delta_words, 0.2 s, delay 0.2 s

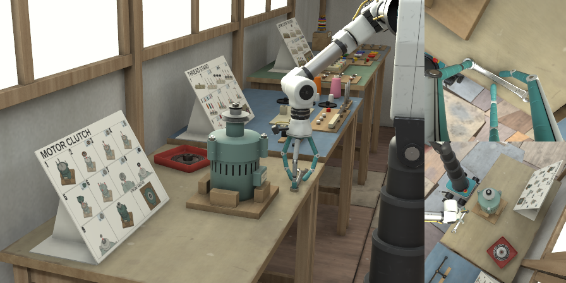R 276 682 1809, 0 100 0, 26 0 97, 60, tips 0 -68 199, 15 9 200, -22 7 197. Base. Camera 696, 0 29 96, 100 -1 0

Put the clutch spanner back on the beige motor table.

R up 8 open 35t500513500i534519499m473521502 B500500500
